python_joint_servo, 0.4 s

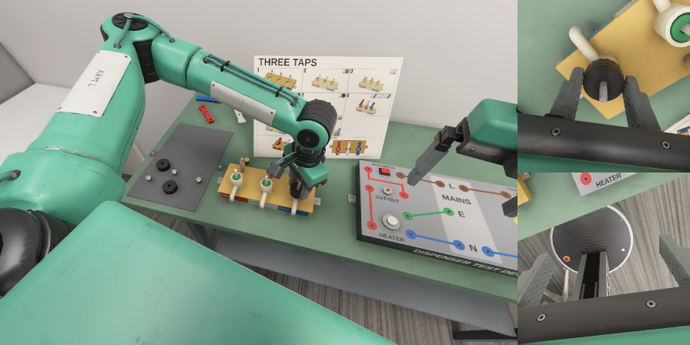R joints 114 45 -84 127 -63 97 -95, 395 -156 288, 0 0 -100, 0 -100 0, 110. L joints 97 30 -104 120 90 -78 -128, 450 72 73, 0 0 -100, 60 80 0, 41. Torso joints 614. Base. Head 25 52. Camera 123 31 544, 55 26 -79, 43 -90 0
right.servo_j([1.986, 0.784, -1.470, 2.222, -1.097, 1.696, -1.657])
right.gripper.move(0.110)
left.servo_j([1.695, 0.530, -1.814, 2.102, 1.573, -1.358, -2.232])
left.gripper.move(0.041)
torso.move(0.614)
base.move(0.000, 0.000, 0.000)
head.move(0.441, 0.908)

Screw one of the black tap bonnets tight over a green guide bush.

left.servo_j([1.695, 0.529, -1.813, 2.100, 1.575, -1.360, -2.237])
left.gripper.move(0.051)
